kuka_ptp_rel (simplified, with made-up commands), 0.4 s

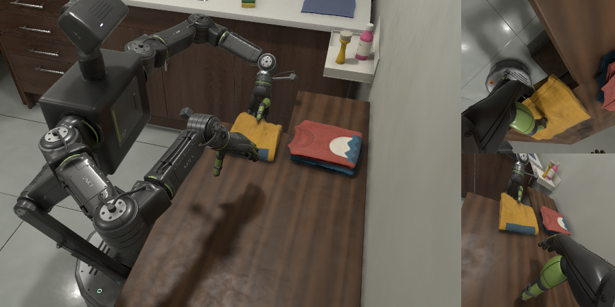R joints 98 40 -85 117 85 -62 25, 423 -33 103, 0 0 -100, 57 82 0, 96, tips 15 -10 124, 21 103 125, 4 104 126, -13 105 121, -28 103 103. L joints 75 75 -88 91 135 -69 92, 434 272 7, 0 -100 -9, 1 -9 100, 29, tips 15 -24 124, 21 -67 126, 4 -70 125, -12 -70 121, -28 -60 109. Torso joints 327. Base. Camera 627 -826 933, -19 69 -70, 96 26 1

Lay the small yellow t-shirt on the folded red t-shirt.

R: GRIP(95.8)
L: PTP_REL {A1 0.03, A2 -0.06, A3 0.02, A4 -0.02, A5 -0.02, A6 -0.01, A7 0.07}
L: GRIP(15.6)
L: SET_thumb({thumb_x 0.1, thumb_y -4.6, thumb_z 0.1})
L: SET_index({index_x 0.0, index_y 7.3, index_z 0.1})
L: SET_middle({middle_x 0.0, middle_y 6.3, middle_z 0.0})
L: SET_ring({ring_x 0.0, ring_y 6.3, ring_z 0.0})
L: SET_little({little_x 0.0, little_y 6.2, little_z 0.1})
